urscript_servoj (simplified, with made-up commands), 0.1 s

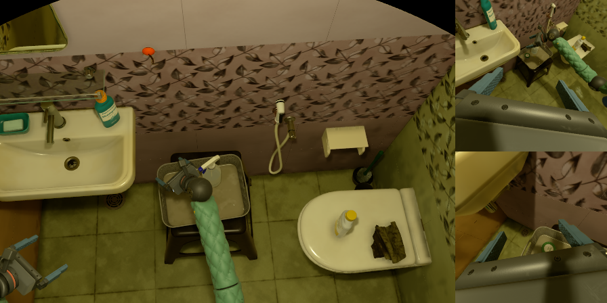R joints 24 18 -11 88 -132 59 -32, 933 -230 750, 65 50 -57, 61 -79 0, 107. L joints 32 11 -10 145 -133 116 3, 576 97 1119, 54 -54 -64, -74 -66 -7, 110. Torso joints 662. Camera 253 -341 2414, 40 -6 -91, -13 -99 1
right: servoj([0.4127, 0.3144, -0.1842, 1.5348, -2.2984, 1.0277, -0.5506])
right: rq_move(6)
left: servoj([0.5506, 0.1912, -0.1744, 2.5278, -2.3227, 2.0230, 0.0489])
left: rq_move(0)
set_torso([0.662])

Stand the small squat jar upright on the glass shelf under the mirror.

right: servoj([0.3389, 0.3028, -0.1634, 1.5318, -2.3433, 0.9507, -0.5420])
